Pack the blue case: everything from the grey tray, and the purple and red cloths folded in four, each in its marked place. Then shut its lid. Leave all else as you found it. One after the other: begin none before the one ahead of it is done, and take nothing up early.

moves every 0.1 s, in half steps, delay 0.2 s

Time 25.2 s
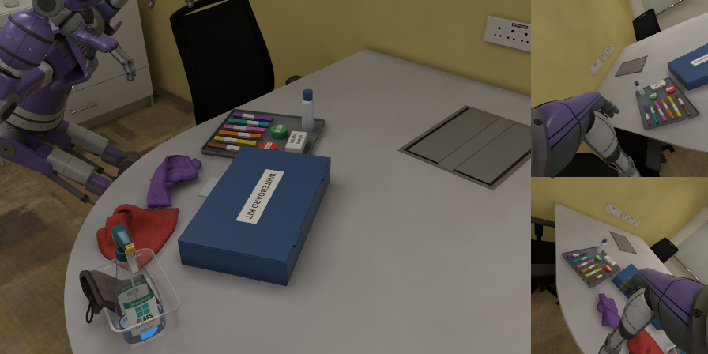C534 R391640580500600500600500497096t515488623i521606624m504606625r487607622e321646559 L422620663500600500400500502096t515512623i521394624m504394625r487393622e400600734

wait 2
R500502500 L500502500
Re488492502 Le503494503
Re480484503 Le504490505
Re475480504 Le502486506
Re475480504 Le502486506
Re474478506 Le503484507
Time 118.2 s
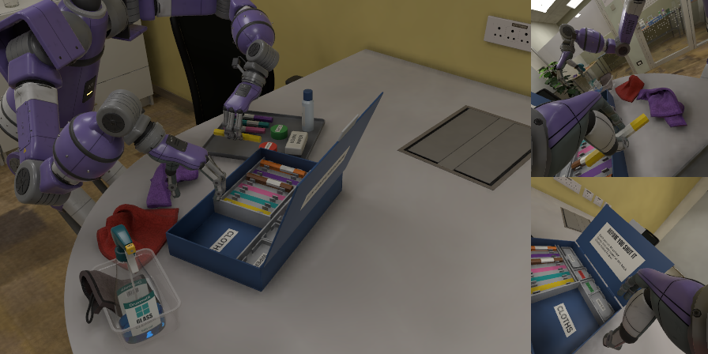C534 R458661475508600499600492495072t515503624i521590626m504591625r487591621e374661487 L470682570487598487546517587012t515467624i521440626m504441625r488443622e466619664

L514492415490506503500e510514423
L514492415490506503500e506516418
L512492416490506503500e501520418
L512492413490504503500e497520413
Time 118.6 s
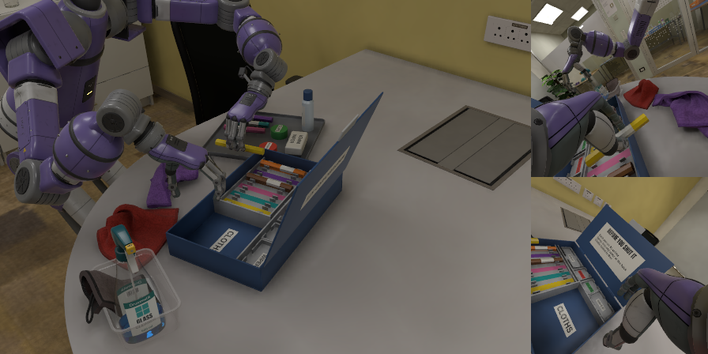C534 R458661475508600499600492495072t515503624i521590626m504591625r487591621e374661487 L473680552483597481549525583012t515467624i521440626m504441625r488443622e469623648

L512492416491504505500e491516412
L512492416491506505500
L513490418490506503500
L510492433491504502500
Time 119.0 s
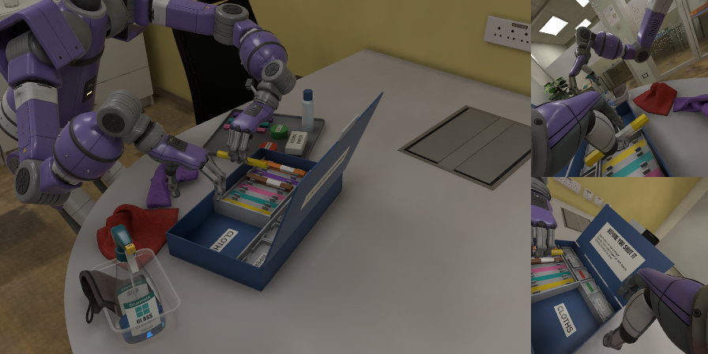C534 R458661475508600499600492495072t515503624i521590626m504591625r487591621e374661487 L475679534478595476551532580012t515467624i521440626m504441625r488443622e469627629

L507496448
L507498474497500500500
hold
hold
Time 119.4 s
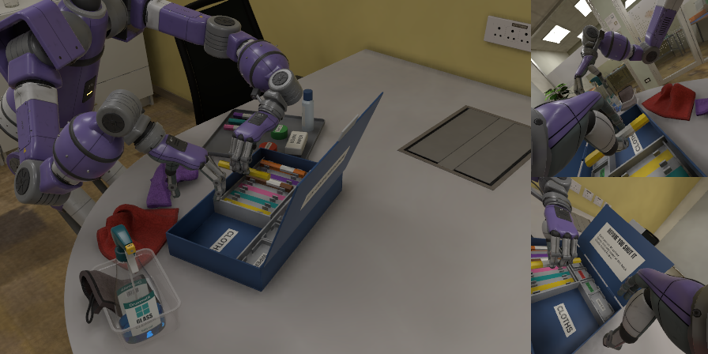C534 R458661475508600499600492495072t515503624i521590626m504591625r487591621e374661487 L477677520476593472553537576012t515467624i521440626m504441625r488443622e464629611

L500500500
R500502500 L500502500e498510501
R500512500e490500490 L497512500e493538501
R500528500e481508482 L497528500e489572499
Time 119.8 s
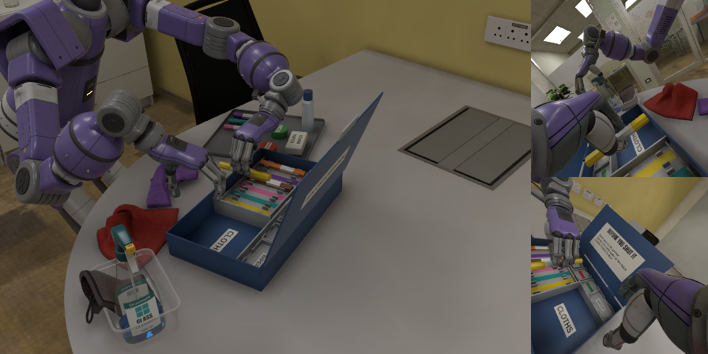C534 R458661475508600499600492495072t515503624i521590626m504591625r487591621e374661487 L477677520476593471553537576012t515467624i521440626m504441625r488443622e463629609

R500546500501500502500e475518479 L498546501501500502500e486590496
R500552500e477524480 L503554500t499486495i500511496m500502499e485590491
R500550500500500500500e479526483 L503550500e487582490
R500548500e482528487 L502548499e488576492
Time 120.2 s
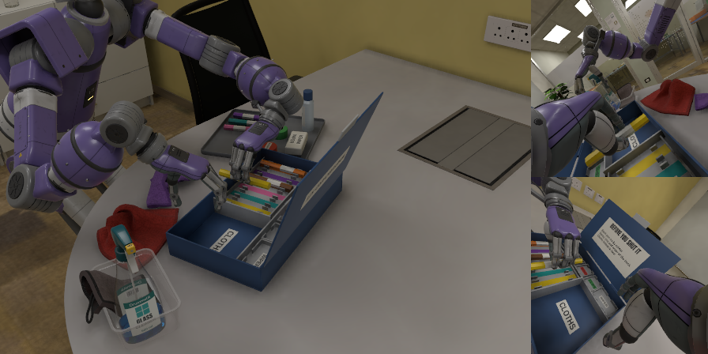C534 R457668475507600500600493495072t515503624i521590626m504591625r487591621e371663484 L477684520475593472553537576012t515467624i521440626m504441625r488443622e461642609

R500542500e486526486 L502540499e492568493
R500540500e485522484 L502540499e491568492
R500530500e488516482 L503530500499500498500e492566493
R500514500499500498500e486502483 L500514500e491546492
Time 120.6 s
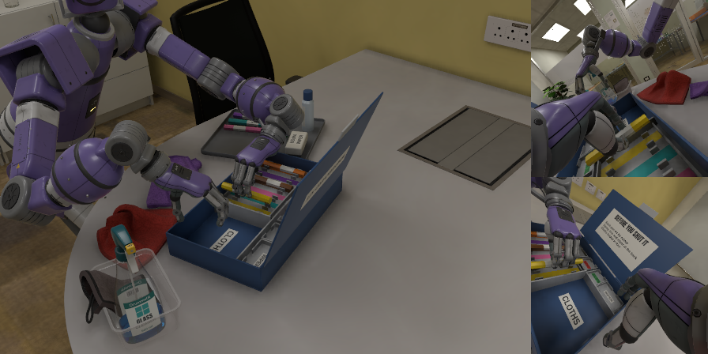C534 R457678475507600500600493495072t515503624i521590626m504591625r487591621e367669481 L477694520475593472553537576012t515468624i521441625m504441625r488443622e459658607

Re490494490 Le492522493
hold
R500502500 L500502500
hold
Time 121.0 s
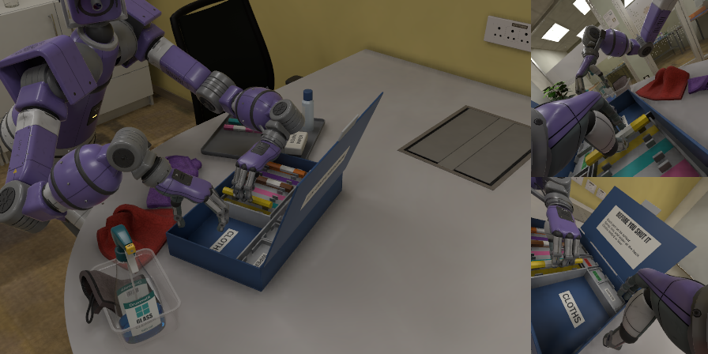C534 R457680475508600499600492495072t515503624i521590626m504591625r487591621e365670477 L477697520476593471553537576012t515468624i521441625m504441625r488443622e457668605

hold
L500504500
L500508500500502500500
L500512500
L500512500e505496503
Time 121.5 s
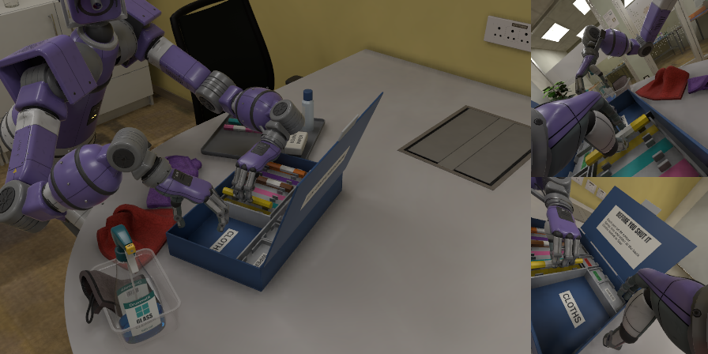C534 R457681475508600499600492495072t515503624i521590626m504591625r487591621e364670477 L477697520476593471553537576012t515468624i521441625m504441625r488443622e457667605

L500512500t500486496i499509497m500501500e506496508
L503510500e505496506
L500508500e503498503
hold
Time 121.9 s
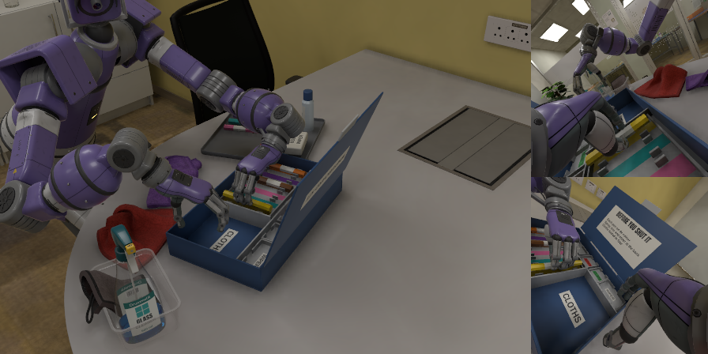C534 R457681475508600499600492495072t515503624i521590626m504591625r487591621e364670477 L477700520476593471554537575012t515468624i521441625m504441625r488443622e457667605

L500500500
hold
Lt500487496i500509497
Lt500494499i500504499m500501500r500501499
Lt500501500i500499500m500499500r500499500
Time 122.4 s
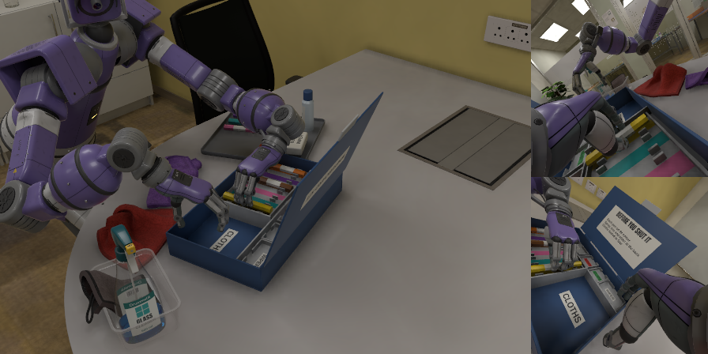C534 R457681475508600499600492495072t515503624i521590626m504591625r487591621e364670477 L477701520476593471554537576012t515468624i521441625m504441625r488443622e458666605

Lt500501500
L501500502t500501500i500498500m500498500r500498500
Lt500502500i500498500m500497500r500497500
Li500498500
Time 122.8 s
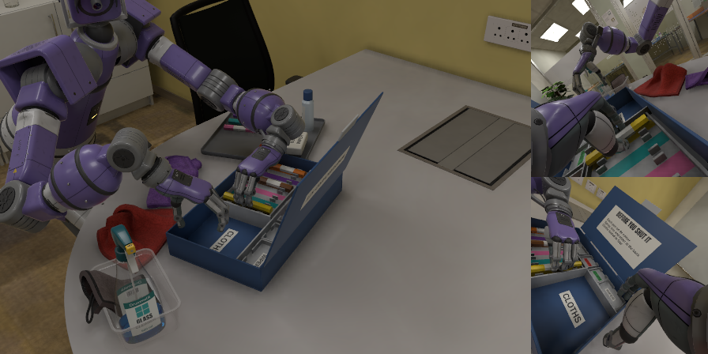C534 R457681475508600499600492495072t515503624i521590626m504591625r487591621e364670477 L477701520476593471554537576015t515470625i521439626m504440625r487442622e458666605

Li500498500m500498500
Lt500499500m500498500r500495500
Lr500496500
hold
